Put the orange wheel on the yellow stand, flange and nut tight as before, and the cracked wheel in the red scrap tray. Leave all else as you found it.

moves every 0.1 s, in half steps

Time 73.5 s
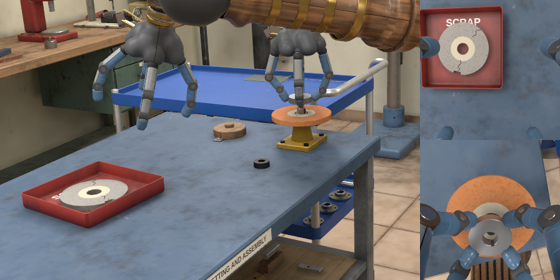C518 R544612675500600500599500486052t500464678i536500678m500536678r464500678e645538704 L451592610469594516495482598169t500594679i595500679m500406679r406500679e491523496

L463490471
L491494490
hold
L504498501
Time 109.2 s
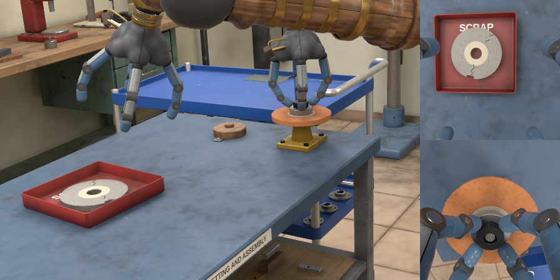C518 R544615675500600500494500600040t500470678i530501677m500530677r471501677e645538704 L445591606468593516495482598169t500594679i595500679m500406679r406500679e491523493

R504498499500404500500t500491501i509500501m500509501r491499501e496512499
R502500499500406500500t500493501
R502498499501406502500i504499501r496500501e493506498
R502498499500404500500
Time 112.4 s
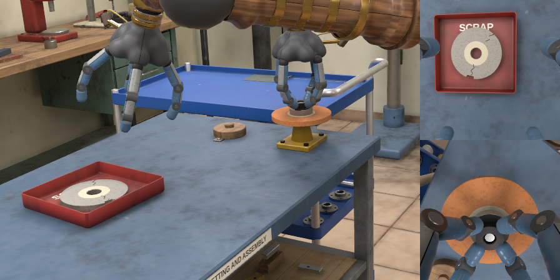C518 R544616675500600500421500438031t500474677i525500677m500525676r475502677e645542704 L446591606468593516495482598169t500594679i595500679m500406679r406500679e491523493

R504496499500594500500
R504496499500596500500e495496497
R504496499500596500500
R504496499500594500500e495496497
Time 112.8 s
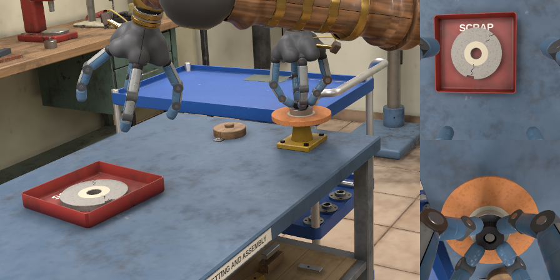C518 R544616675500600500400500506031t500474677i525500677m500525676r475502677e645541704 L445591606468593516495482598169t500594679i595500679m500406679r406500679e491523493

R504496499500594500500
R504496499501594502500e498496499
R504496499501594502500
R504496499498594501500r530497481e495494497
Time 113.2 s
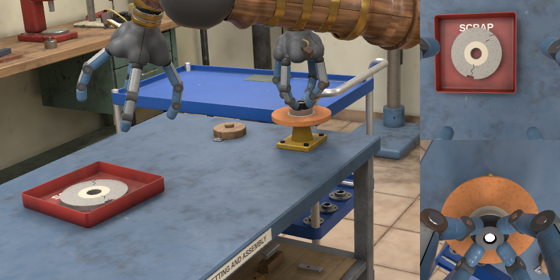C518 R544616675500600500429500570031t500474677i526500677m500525676r475502677e645540704 L446591606468593516495482598169t500594679i595500679m500406679r406500679e491523493

R504496499498594501500
R503496497500594500500e495496497
R503496497500596500500
R503496497500590500500e495496497
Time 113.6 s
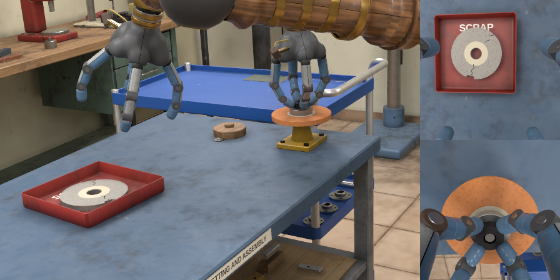C518 R544616675500600500493500600031t500474677i526499677m502525676r475502677e645539704 L445591606468593516495482598169t500594679i595500679m500406679r406500679e491523493

R503496497501578502500m497473483r529495481
R503496497501560502500i470503481r529494482e495494497
R502496499500532500500
Ri470505481m494473483r528493482
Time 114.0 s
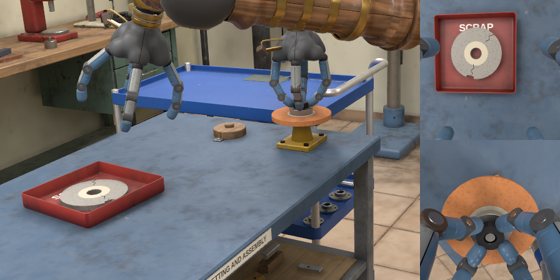C518 R544616675500600500528500596031t500474677i526497677m504525676r476504676e645537704 L446591606468593516495482598169t500594679i595500679m500406679r406500679e492523493

hold
Ri469507481m492473483r528491482
R501496498500510500500
R501496498500534500500r528490482
R502496499500554500500
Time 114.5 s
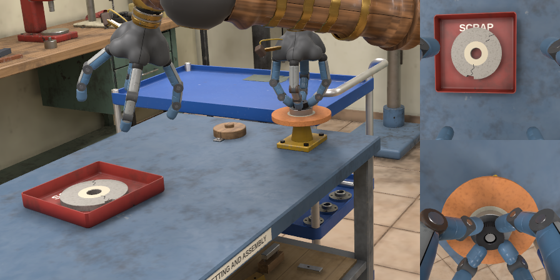C518 R544616675500600500537500593031t500474677i525496677m504525676r476505676e645538704 L445591606468593516495482598169t500594679i595500679m500406679r406500679e491523493

R504496499500562500500i470510481m490473483r528486482e495494497
R503496497500554500500i471514482m487473484r528483482
R503494497500530500500i473517482m485474484r529479481
Rt501520488i474518483m483475485r528476482
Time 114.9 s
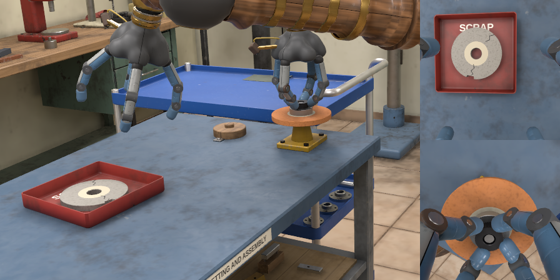C518 R544616676500600500565500576030t500474677i523493676m508523675r476510676e645537704 L445591606468593516495482598169t500594679i595500679m500406679r406500679e491523493

Rt501521488i474519483m482475484r529475481
Rt501521487i474520482m482475484r529473480
Rt500513493i482510490m493483491r519483490
R505494497500500500500t500502499i497502499m499497499r503497499
